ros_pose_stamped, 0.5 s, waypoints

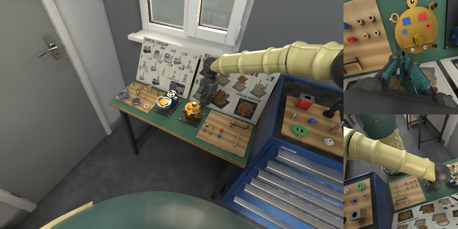R 797 181 841, 0 0 -100, 54 84 0, 8. Camera 119 36 1473, 60 31 -74, 46 -89 0
pose: {position: {x: 0.7973, y: 0.1809, z: 0.8407}, orientation: {x: -0.279, y: -0.960, z: 0.001, w: 0.001}}
gripper: {position: 0.0078}

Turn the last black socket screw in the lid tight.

pose: {position: {x: 0.7817, y: 0.1709, z: 0.8393}, orientation: {x: -0.696, y: -0.718, z: 0.003, w: -0.001}}
gripper: {position: 0.0000}
